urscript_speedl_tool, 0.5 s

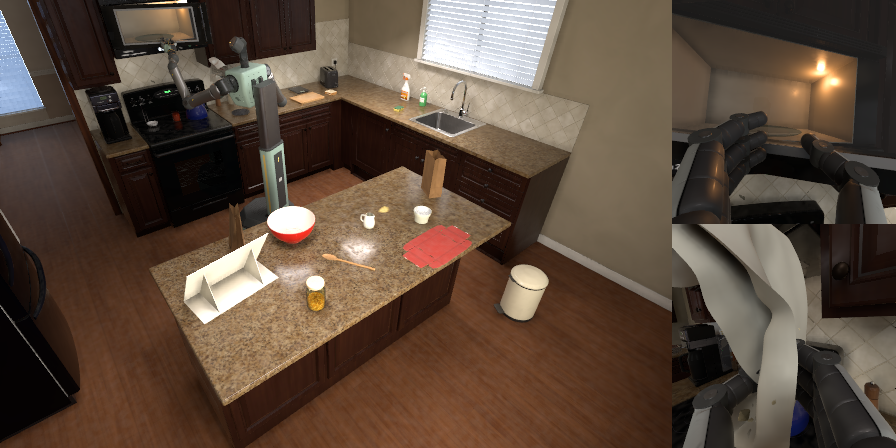R -1024 987 3638, -96 -17 25, 25 0 97, 2, tips 0 -22 144, 23 -4 145, 0 -3 145, -23 -3 145. L -1337 636 3342, -40 -38 83, 90 -1 43, 36, tips 0 28 145, 23 -27 146, 0 -26 147, -23 -27 146. Base. Camera 2303, 0 59 81, 100 0 0

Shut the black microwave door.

speedl(in_tool([0.000, 0.001, 0.000, 0.00, 0.00, 0.00]), a=5) # right
rq_move(255) # right
set_thumb([0.000, 0.000, 0.000]) # right
set_index([0.000, 0.000, 0.000]) # right
set_middle([0.000, 0.000, 0.000]) # right
set_ring([0.000, 0.000, 0.000]) # right
speedl(in_tool([-0.058, 0.025, 0.137, 0.18, -0.01, 0.09]), a=5) # left
rq_move(180) # left
set_thumb([0.000, 0.000, 0.000]) # left
set_index([0.000, 0.000, 0.000]) # left
set_middle([0.000, 0.000, 0.000]) # left
set_ring([0.000, 0.000, 0.000]) # left
set_base([0.000, 0.000, 0.000])
